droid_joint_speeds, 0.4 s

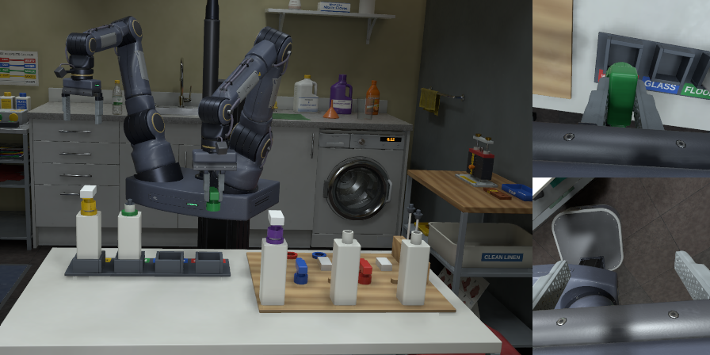R joints -2 -10 6 110 -19 83 11, 307 -259 356, 0 0 -100, 0 -100 0, 110. L joints 1 21 -3 100 -22 59 42, 449 279 219, 0 0 -100, 57 -82 0, 23. Torso joints 577. Base. Camera 1868 1034 635, -90 -38 -22, -40 91 5

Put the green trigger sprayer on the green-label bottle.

[0.00, 0.00, 0.00, 0.00, 0.00, 0.00, 0.00, 0.00, -0.52, 0.38, 0.13, -0.47, 0.02, 0.31, 0.58, 1.00, 0.000, 0.000, 0.000, 0.000]
